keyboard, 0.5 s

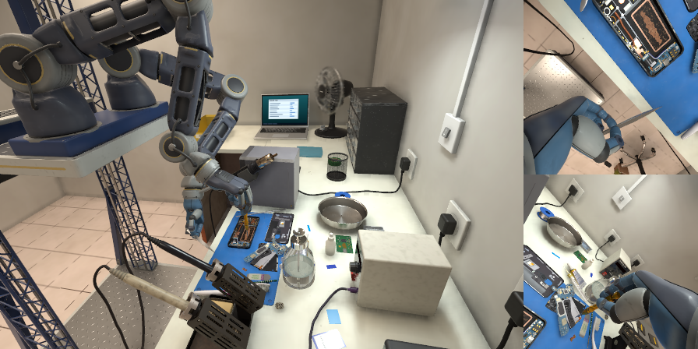R -68 360 524, 19 98 -7, 93 -20 -31, 0, tips 20 36 102, 20 49 106, 4 40 103, -9 32 50. L -231 480 572, -6 33 -94, 2 -94 -33, 0, tips 15 -31 90, 16 -42 92, 5 -37 56, -8 -35 51. Camera 516, -3 45 89, 100 6 0

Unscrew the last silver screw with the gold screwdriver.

R> a5 f20 w16 q23 L> a2 f10 k1 q1 j1
